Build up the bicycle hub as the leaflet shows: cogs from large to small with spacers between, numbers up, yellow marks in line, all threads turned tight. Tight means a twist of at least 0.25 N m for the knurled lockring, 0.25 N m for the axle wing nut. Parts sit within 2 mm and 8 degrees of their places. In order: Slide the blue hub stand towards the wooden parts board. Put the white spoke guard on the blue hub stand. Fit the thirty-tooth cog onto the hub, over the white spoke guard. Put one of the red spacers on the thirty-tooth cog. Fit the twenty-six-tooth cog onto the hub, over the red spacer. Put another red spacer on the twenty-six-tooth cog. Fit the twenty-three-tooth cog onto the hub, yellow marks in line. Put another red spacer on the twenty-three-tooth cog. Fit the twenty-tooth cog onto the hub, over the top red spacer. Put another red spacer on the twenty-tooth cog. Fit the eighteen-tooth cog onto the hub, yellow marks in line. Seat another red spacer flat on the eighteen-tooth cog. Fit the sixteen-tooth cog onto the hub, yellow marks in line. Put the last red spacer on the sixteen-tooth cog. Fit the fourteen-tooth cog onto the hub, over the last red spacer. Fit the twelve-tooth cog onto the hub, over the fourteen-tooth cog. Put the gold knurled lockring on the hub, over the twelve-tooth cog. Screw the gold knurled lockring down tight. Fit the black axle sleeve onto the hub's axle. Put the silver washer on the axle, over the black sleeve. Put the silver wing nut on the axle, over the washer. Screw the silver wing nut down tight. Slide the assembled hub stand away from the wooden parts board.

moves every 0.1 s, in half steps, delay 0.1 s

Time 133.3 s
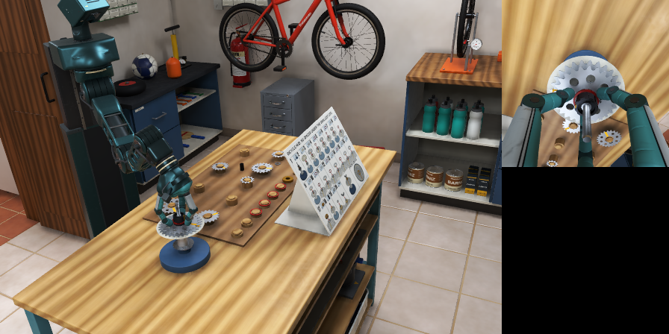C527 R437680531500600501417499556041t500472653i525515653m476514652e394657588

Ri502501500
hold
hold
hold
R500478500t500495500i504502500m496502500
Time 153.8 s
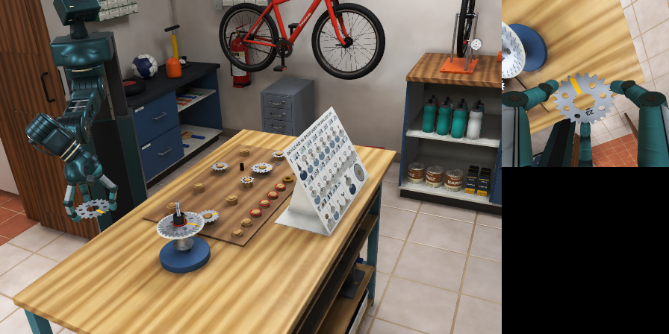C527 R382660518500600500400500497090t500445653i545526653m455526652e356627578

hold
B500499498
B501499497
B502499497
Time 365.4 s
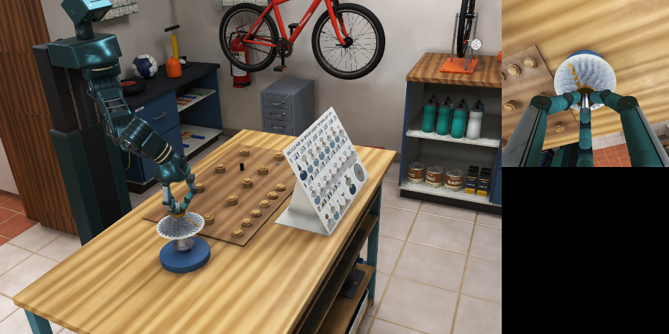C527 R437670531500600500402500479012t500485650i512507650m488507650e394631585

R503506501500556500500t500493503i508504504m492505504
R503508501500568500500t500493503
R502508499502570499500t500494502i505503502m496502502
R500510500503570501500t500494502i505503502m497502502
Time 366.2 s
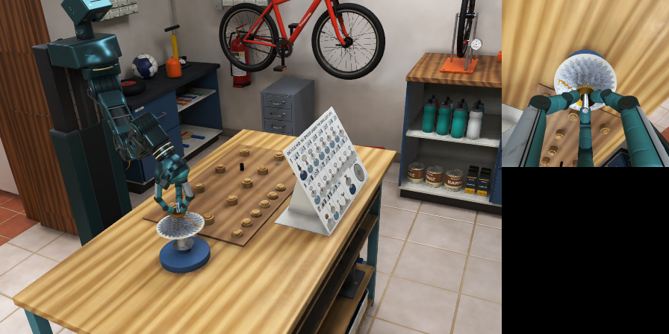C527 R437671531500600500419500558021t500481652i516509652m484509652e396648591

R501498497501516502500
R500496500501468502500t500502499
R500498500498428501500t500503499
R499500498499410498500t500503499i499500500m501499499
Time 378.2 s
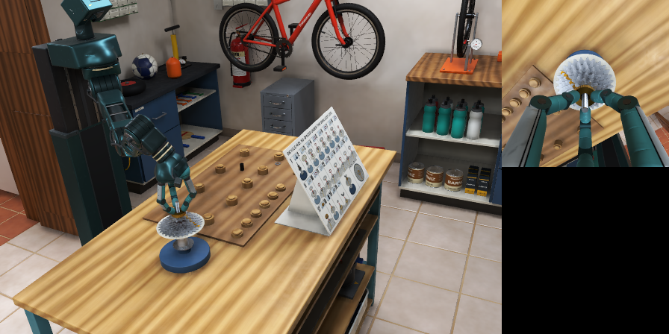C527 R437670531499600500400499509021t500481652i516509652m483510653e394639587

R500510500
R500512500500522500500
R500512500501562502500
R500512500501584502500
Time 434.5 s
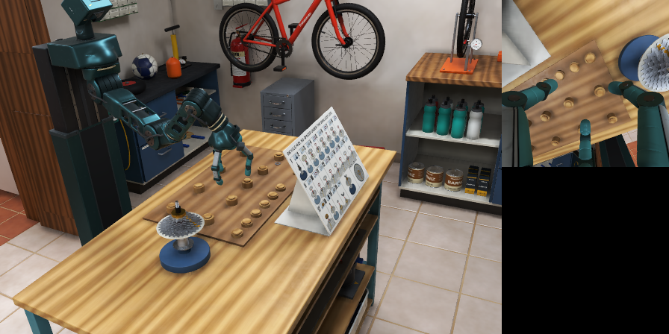C527 R472664565500600500400500496087t500443653i543525653m457525653e417645605

R555528586500492500500t500510499i489494486m511494486
R552530588502492499500t500512493i490494490m510494490
R552530588502492499500t500512489i491495495m509495495
R548530590500492500500t500511487i498499499m502499499
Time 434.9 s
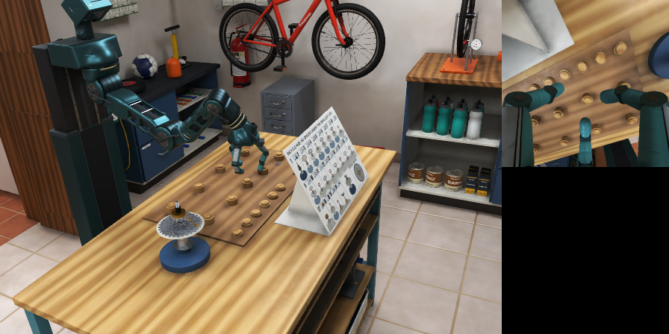C527 R486671586500600500401500488054t500456651i527516638m473516638e424651616

R547530593500492500500t500512490i497498500m503498500
R543530593500492500500t500509495
R542528595500490500500t500507498
R537530595500490500500t500497502i495497497m505497497
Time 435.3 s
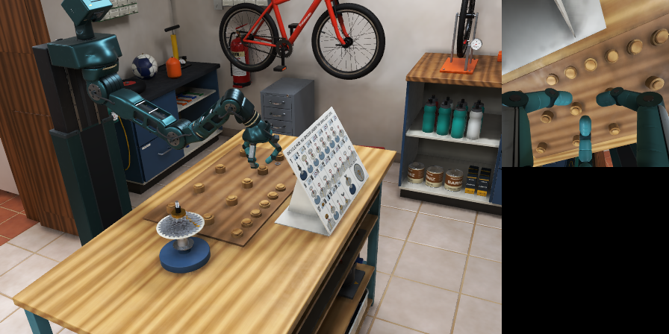C527 R496678606500600500402500482037t500471637i523513637m477513637e428655628

R536530596499492498500t500494501i499500500m501500500
R534528597501492497500t500500499
R530528599502492499500t500506498
R528530598500492500500
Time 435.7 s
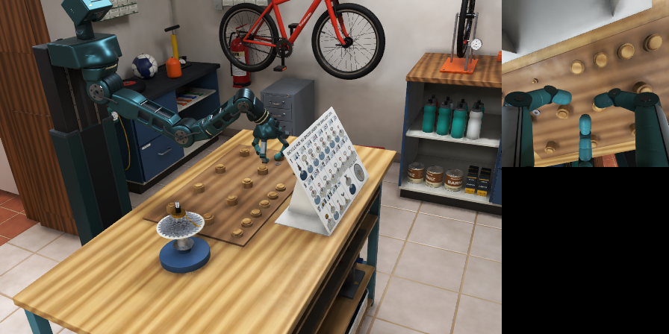C527 R503684625500600499403500477035t500469638i520512636m480512636e431659640

R524530600500492500500
R520530601500490500500t500501500
R519530602500490500500
R516528601502492499500
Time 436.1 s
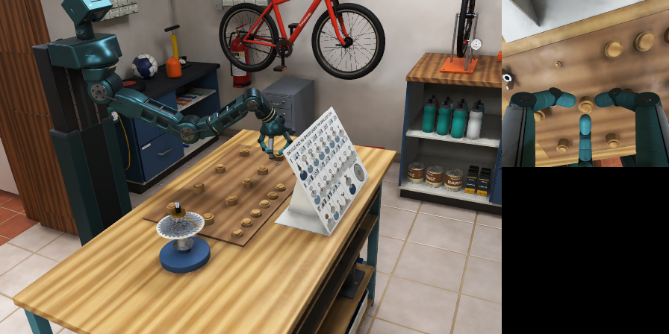C527 R509691649500600500405500470032t500475636i521512637m479512637e433660652

R511528601502492499500
R507530588499492498500
R504534563
R501528535502498499500
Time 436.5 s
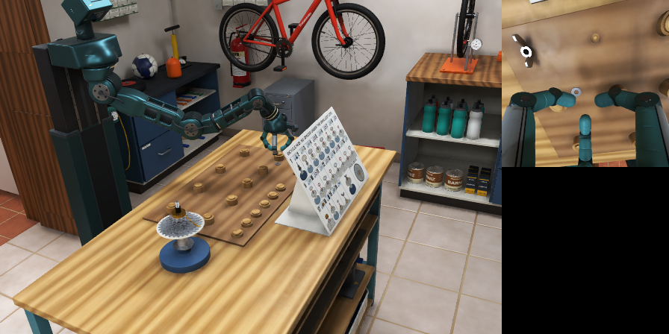C527 R512697670500600500407500463032t500475636i521512637m479512637e433661663

R500514513
R498504501
hold
R500500500
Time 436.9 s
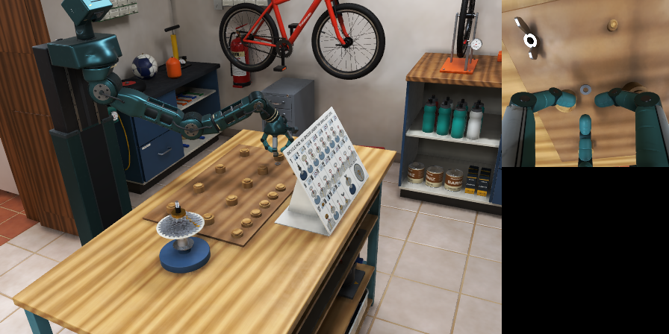C527 R512701675500600500407500463032t500475636i521512637m479512637e433662665

hold
hold
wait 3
R501520497
R503540496
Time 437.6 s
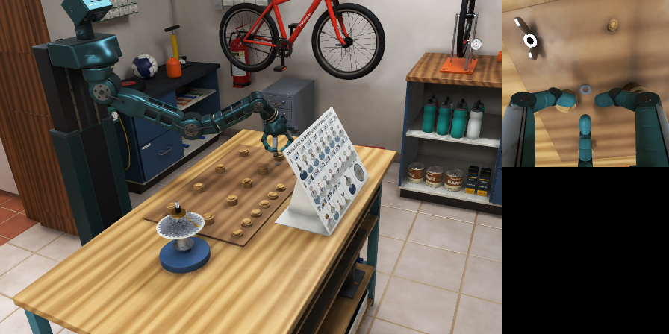C527 R512701675500600500407500463032t500475636i521512637m479512637e433662665

R501550497
R502546499
R500536500
R498524501
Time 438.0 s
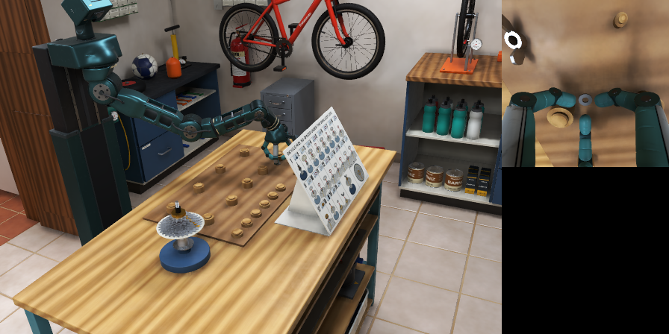C527 R513711674500600500407500463032t500475636i521512637m479512637e431664665

hold
R500504500
hold
hold
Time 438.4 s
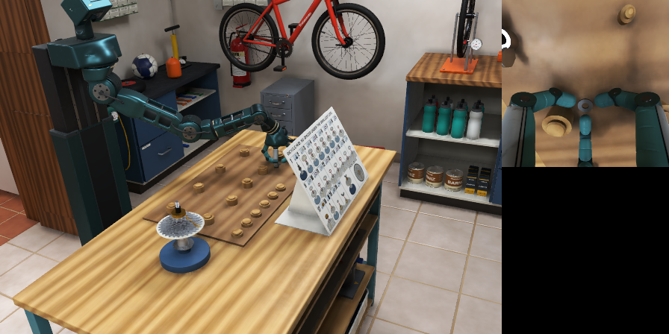C527 R513713674500600500407501463032t500476636i521512636m479512636e431665665

Rt500505500i496498500m504498500
hold
hold
Rt500503500i496498500m504498500
Rt500503500i496498500m504498500
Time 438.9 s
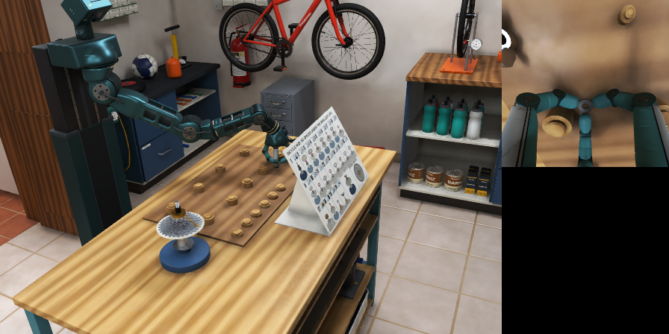C527 R513713674500600500407501463024t500480636i518510636m482510636e431665665

Rt500503500i496498500m504498500
R500502500498500501500t500504500i496498500m504498500
Rt500504500i496498500m504498500
Rt500499500i499500500m501500500
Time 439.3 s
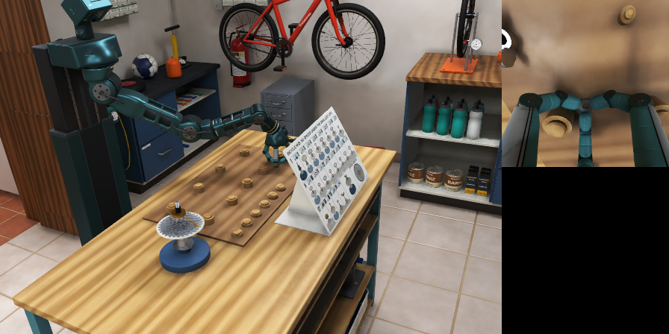C527 R513713674500600500407500463017t500483636i515508636m485508636e431665665

R499504498t500501498i497498497m503498497
Rt500502497i495497496m505497496
Rt500502498i496498497m504497497
Rt500502499
hold
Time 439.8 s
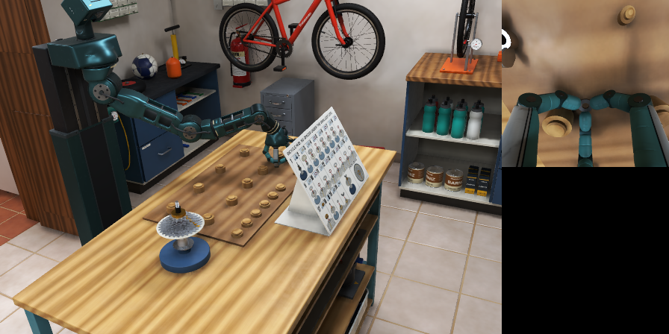C527 R513713674500600500407500463017t500483636i515508636m485508636e431665665

hold
R500500500
R500496500
R500494500
R500490500
R500486500
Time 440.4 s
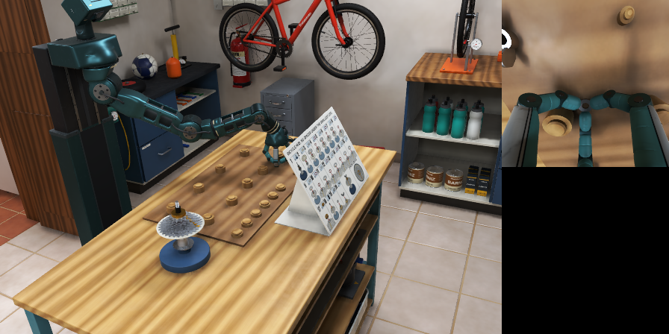C527 R513713674500600500407500463017t500483636i515508636m485508636e431665665

R500482500
R500482500
R500484500
R500490500
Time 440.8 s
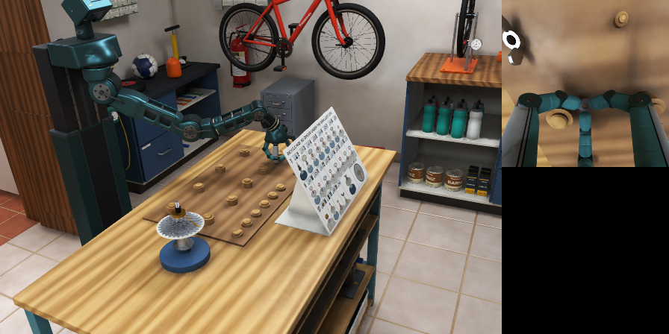C527 R513710674500600500407500463017t500483636i515508636m485508636e431664665

hold
hold
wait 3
R500488500
R500476496
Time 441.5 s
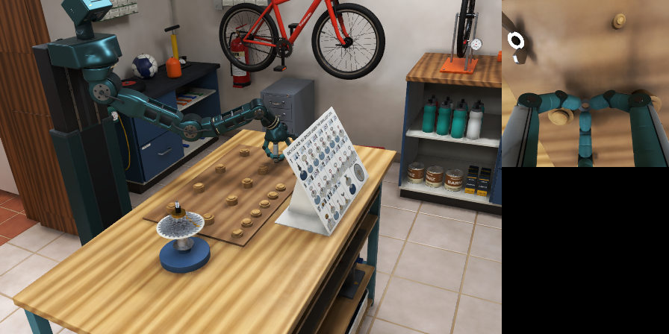C527 R513708674500600500407500463017t500483636i515508636m485508636e432664665

R500456482500502500500
R500442464500506500500
R502446432500512500500
R501460406501518502500
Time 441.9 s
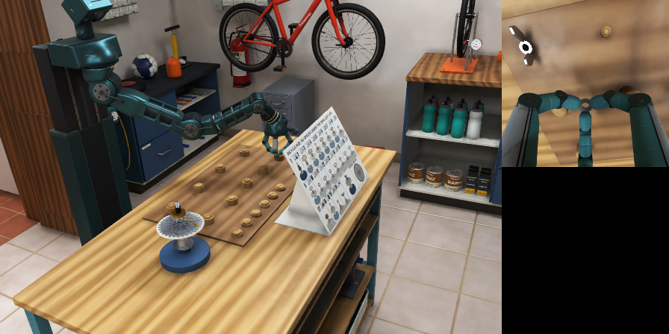C527 R513700670500600499407500464017t500483636i515508636m485508636e433662663

R498468394501520502500
R494470392500518500500
R489470394500518500500
R486468393500518500500
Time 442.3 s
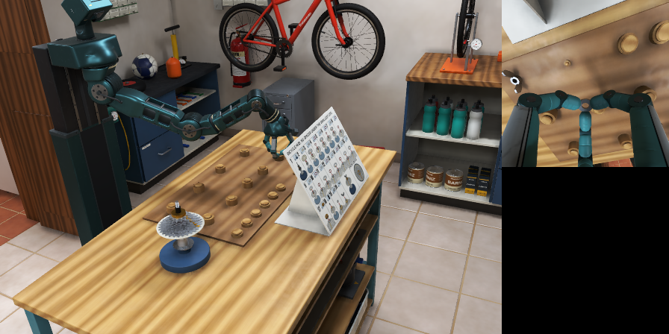C527 R512692649500600500403500477017t500483636i515508636m485508636e434659653

R482468395500518500500
R478470395498520501500
R473470395498520501500
R470468397500518500500
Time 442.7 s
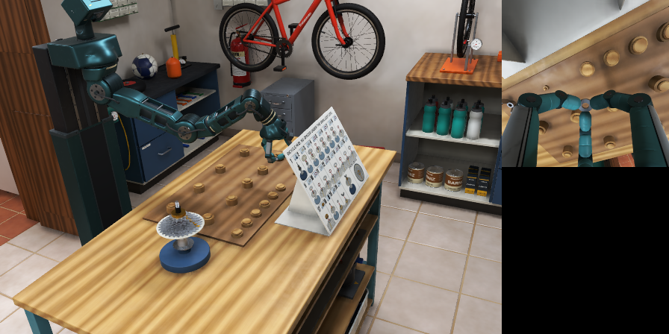C527 R509686629500600501401500489017t500483636i515508636m485508636e433655641

R465468401500518500500
R461468401498518501500
R459470402498518501500
R455470404500520500500
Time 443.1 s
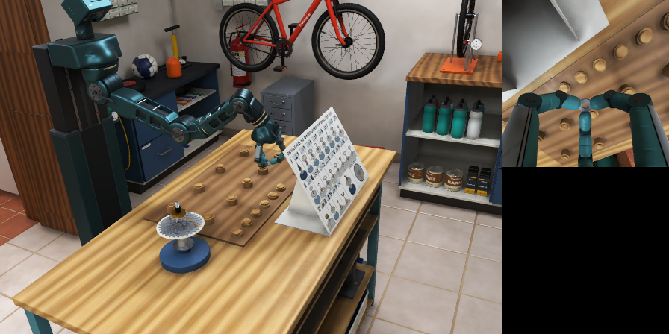C527 R501678604500600500400500505017t500483636i515508636m485508636e431652629

R452470406500520500500
R447468406500518500500
R443468410498518501500
R439468412498520501500
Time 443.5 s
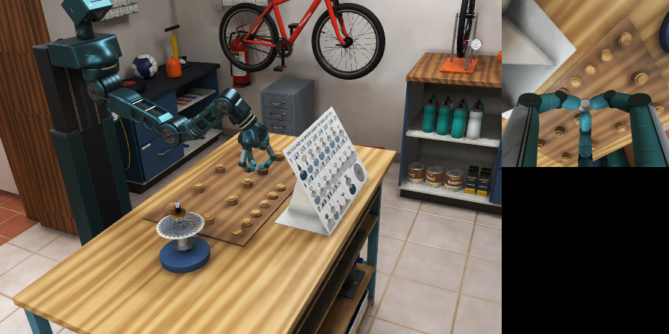C527 R491672583500600500402500520017t500483636i515508636m485508636e426648618

R436472415500520500500
R434470414500518500500
R430472416500518500500
R427476420500520500500
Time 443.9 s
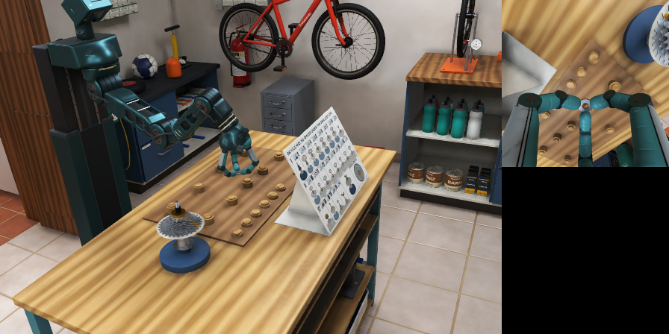C527 R477665564500600500406500533017t500483636i515508636m485508636e419644607

R423482424500520500500
R419484426498518501500
R416488428498518501500
R415492430501520502500
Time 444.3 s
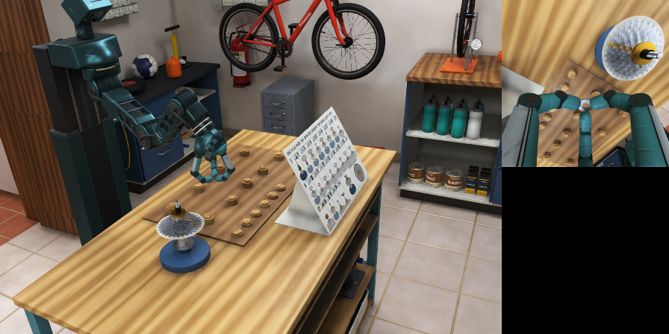C527 R461661547500600500412500547017t500483636i515508636m485508636e411642598

R416496437501520502500
R420498445498518501500
R439500461498512501500
R462500476500508500500
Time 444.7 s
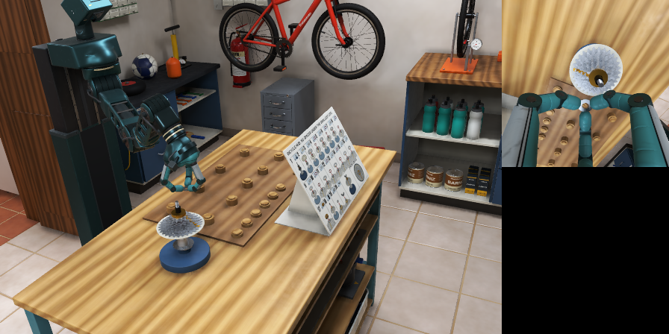C527 R442660534500600500419500559017t500483636i515508636m485508636e401640591

R484498490
hold
hold
hold
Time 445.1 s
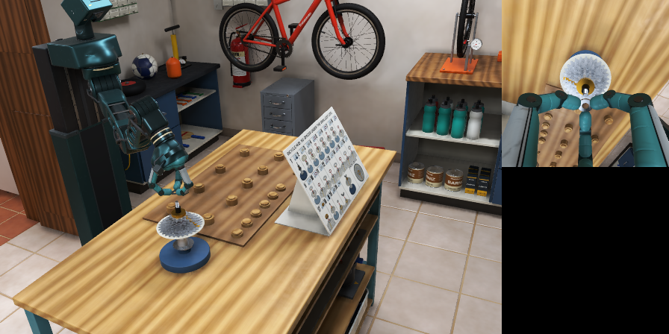C527 R437660530500600500421500562017t500483636i515508636m485508636e398640589

hold
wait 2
R498524501
R499546503
R498538501
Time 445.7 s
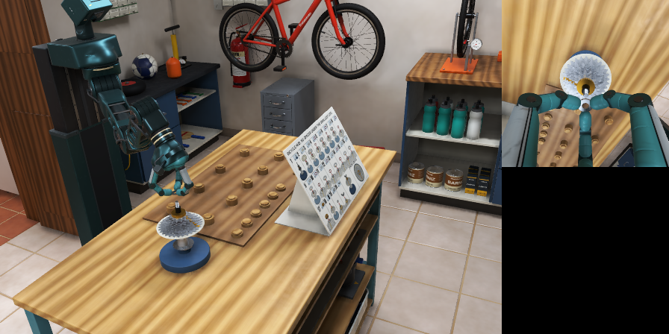C527 R437662530500600500421500562017t500483636i515508636m485508636e398642589

R500516500
R500504500499500498500
R500504500
R500504500
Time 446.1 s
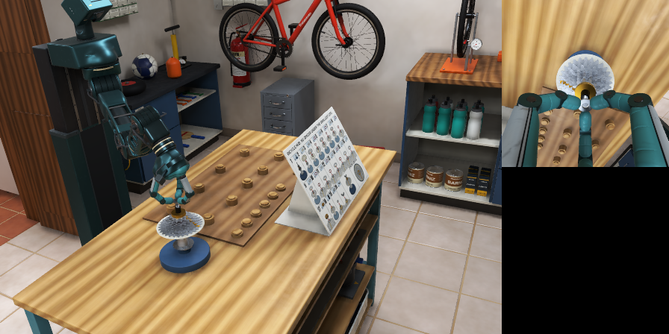C527 R437667531500600500421500562017t500483636i515508636m485508636e397646590

hold
hold
R500500500
hold
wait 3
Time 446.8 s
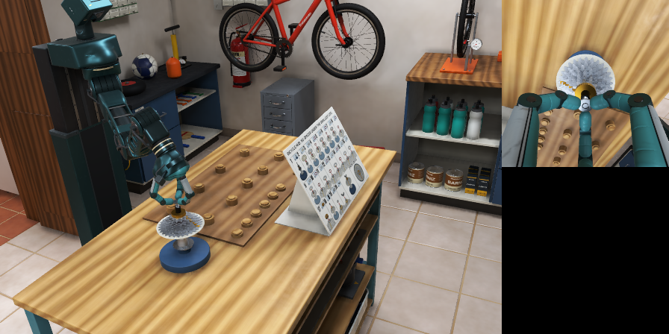C527 R437668530501600500421501562017t500483636i515508636m485508636e397646590

hold
R500504500
R500510500
R500516500
R500516500
R501514502
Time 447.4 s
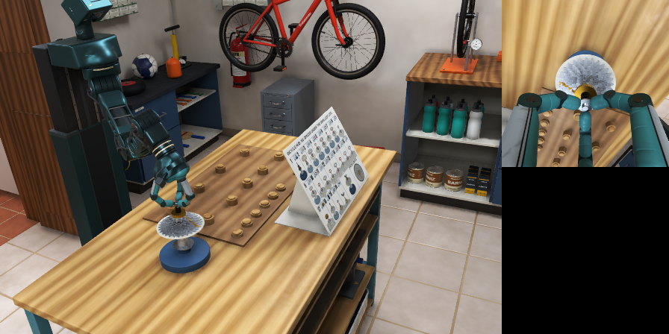C527 R437669530501600500421501562017t500483636i515508636m485508636e397647591

R501508502
R500504500
hold
hold
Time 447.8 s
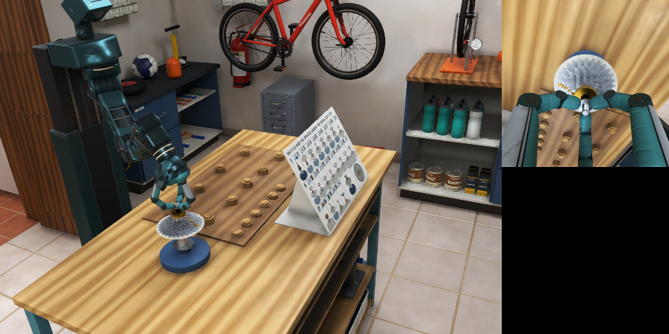C527 R437672531501600500421501562017t500483636i515508636m485508636e396649591

hold
Rt500501499i498499499m502499499
Rt500501500i499500500m501500500
R500500500501498502500t500499500i501501500m499501500
Rt500498500i502501500m498501500
Rt500497500i503502500m497502500
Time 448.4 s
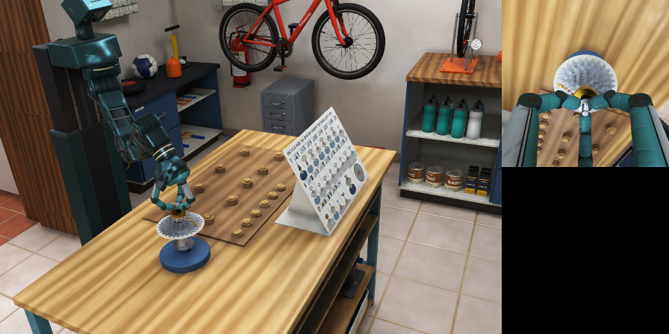C527 R437672530500600500421500561017t500483636i515508636m485509636e396649591

Rt500494500i505503500m495503500
hold
hold
hold
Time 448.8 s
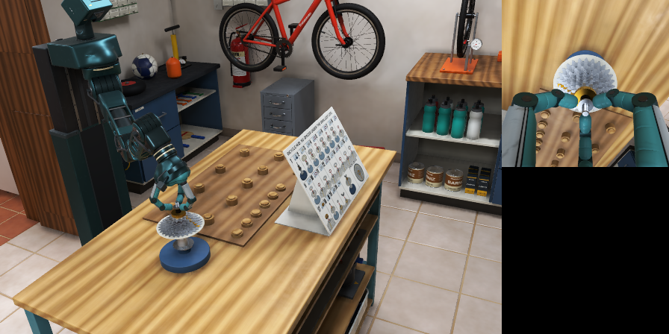C527 R437672531500600500421500561028t500478636i519511636m481511636e397648591

hold
R500482500
R500464500
R500448500
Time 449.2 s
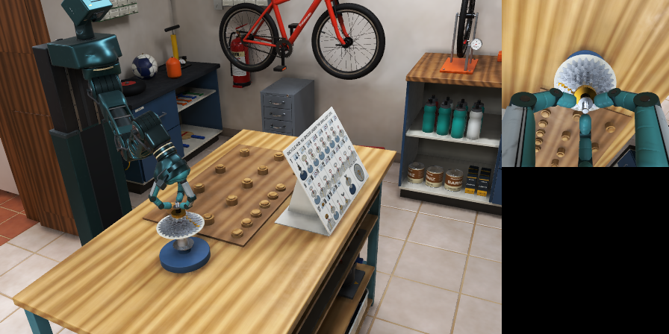C527 R437669530500600500421500561030t500476636i520512636m480512636e397648591

R501440502
R501448502
R500464500
R500482500
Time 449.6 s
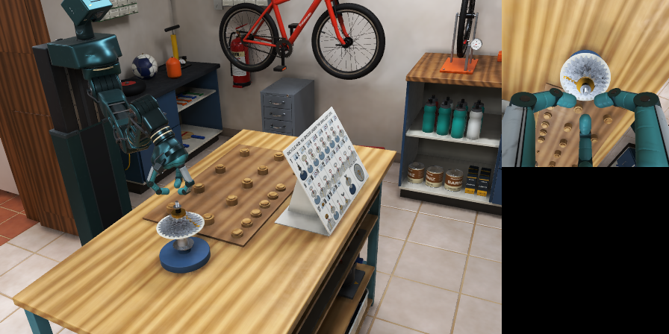C527 R437658531500600500421500561030t500476636i520512636m480512636e398640589

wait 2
Rt500499501i501500501
Rt500493507i506504507m494504507
Rt500475516i522513516m478513516
Rt500457517i537522517m462522517
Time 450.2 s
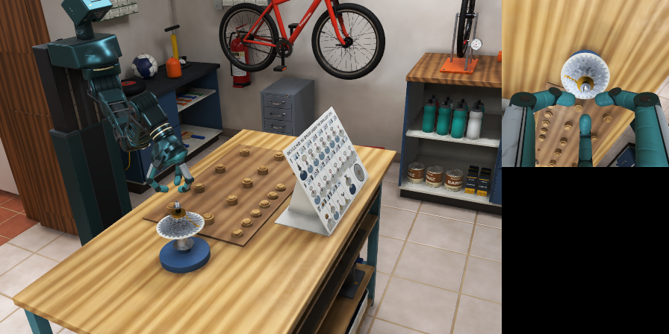C527 R437657531500600500421500561033t500475638i522512638m479512638e398638588

Rt500450509i544525509m456525509
Rt500465501i530517501m470517501
Rt500481497i518510497m482510497
Rm493504498
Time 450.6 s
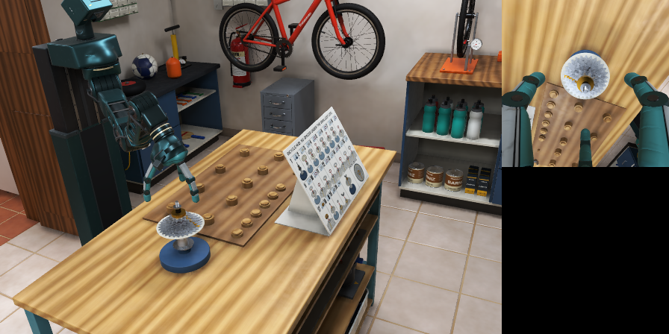C527 R437657531500600500421500561141t500420654i568539654m432539654e398638588

hold
Rt500499500
R502502504500498500500t500509500i497498500m504498500
R511506519500494500500t500515500i492495500m509495500
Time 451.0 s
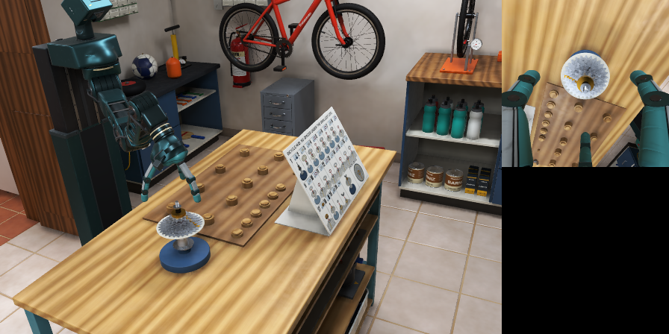C527 R437657531500600500421500561148t500416652i572542653m428542652e398638588

R525514537500490500500t500512500i490494500m510494500
R540522559500486500500t500508500i490494500m510494500
R548528577500484500500t500505500i491495500m510494500
R548532585500482500500t500504500i490494500m510494500
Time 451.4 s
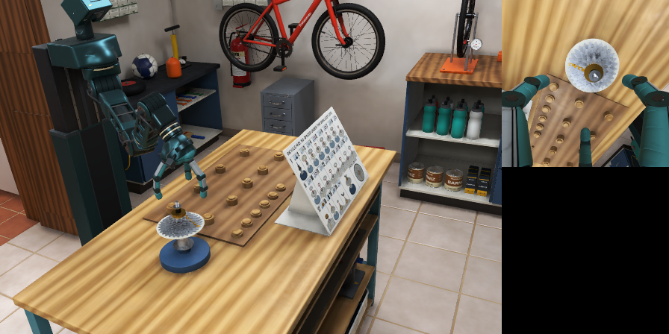C527 R443660540500600500416500554123t500431653i561535653m440535653e401644592

R546532589502480499500t500504500i490494500m510494500
R542532591502478499500t500506500i490494500m510494500
R538532591501478502500t500507500i490494500m510494500
R534534592501478502500t500508500i490494500m510494500
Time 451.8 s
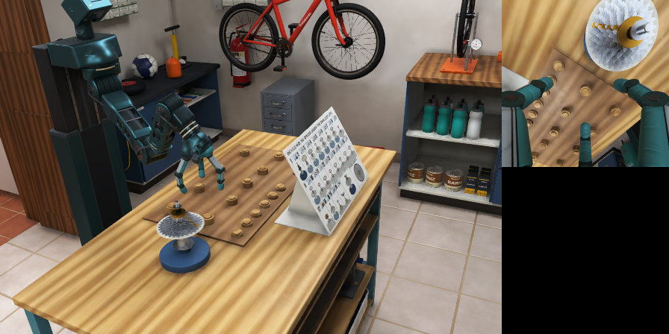C527 R453667560501600499409501540100t500437653i549528653m452528653e407656601

R530534594503480501500t500508500i490494500m510494500
R526534594502480499500t500509500i490494500m510494500
R523534593502478499500t500509500i489494500m510494500
R518536596501478502500t500510500i489494500m511494500
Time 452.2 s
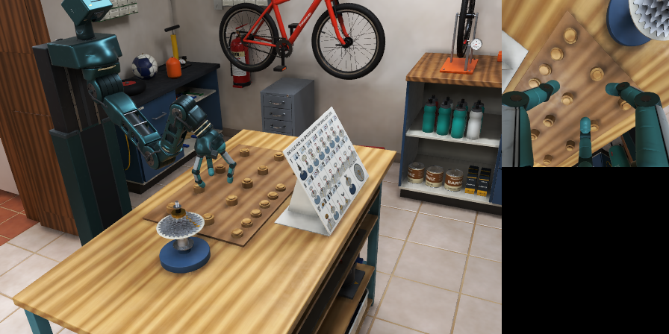C527 R459675580501600499403501526075t500448653i537521653m464521653e410666612

R514534598501478502500t500512500i489494500m510494500
R510534598502478499500t500512500i495497500m505497500
R505536598502476499500t500512500i495497500m504498500
R501538598500476500500t500509500i498499500
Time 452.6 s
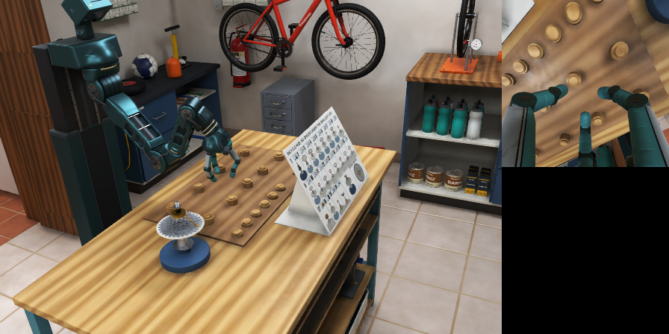C527 R462682601500600500400500509050t500462653i527515653m474515653e411676624

R497536595501476502500t500507498i489493496m511494496
R491536591503478501500t500503500i499500500m501499500
R488532581503480501500t500504499i496498499m504498499
R490522558500486500500t500510497i491495496m509495496
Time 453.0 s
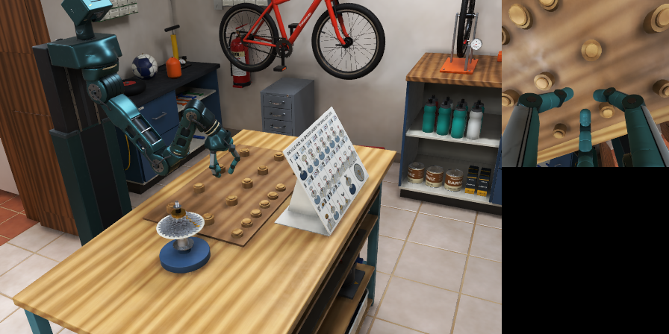C527 R461690621500600500400500491036t500470652i521512651m479512651e408684636

R494512534500490500500t500501501i503502501m497502501
R498506514
Rt500496502
hold
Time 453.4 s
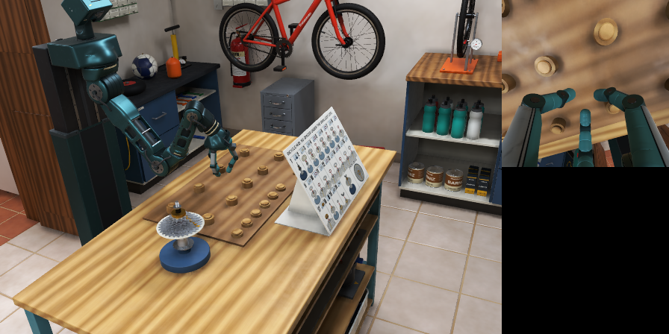C527 R460693628500600499401500485036t500472653i522513652m478513652e406688642

R500500500
hold
B500500499
B500500497
B500500495
B500500493
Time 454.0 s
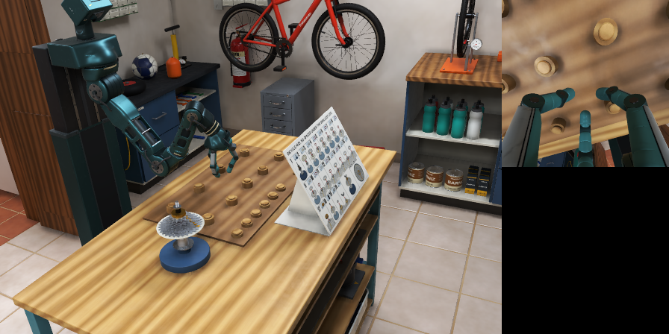C527 R460693628500600500401500486039t500472652i524514653m476514653e406688641

B500500491
B500500489
B500500487
B500500486
